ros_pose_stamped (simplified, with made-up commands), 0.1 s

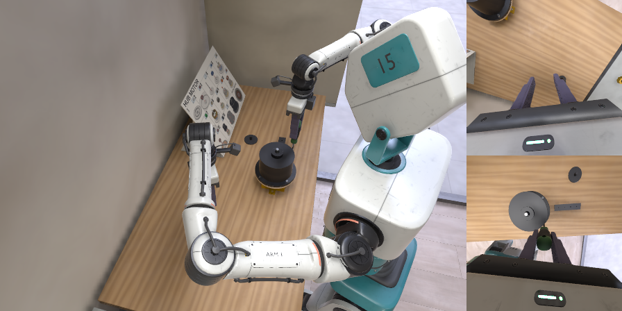R 367 -152 238, 0 0 -100, 15 -99 0, 32. L 460 220 226, 0 0 -100, -77 64 0, 50. Base. Camera 54 625 1052, 40 -52 -75, -82 -57 -4
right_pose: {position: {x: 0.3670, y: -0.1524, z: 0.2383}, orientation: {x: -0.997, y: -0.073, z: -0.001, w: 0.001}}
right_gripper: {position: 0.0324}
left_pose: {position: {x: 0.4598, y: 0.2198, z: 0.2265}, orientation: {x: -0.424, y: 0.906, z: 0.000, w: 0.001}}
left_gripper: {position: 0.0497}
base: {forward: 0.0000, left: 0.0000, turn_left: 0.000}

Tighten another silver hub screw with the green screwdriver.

right_pose: {position: {x: 0.3682, y: -0.1528, z: 0.2382}, orientation: {x: -0.953, y: -0.304, z: -0.001, w: 0.000}}
right_gripper: {position: 0.0000}
left_pose: {position: {x: 0.4595, y: 0.2197, z: 0.2263}, orientation: {x: -0.424, y: 0.906, z: 0.001, w: 0.001}}
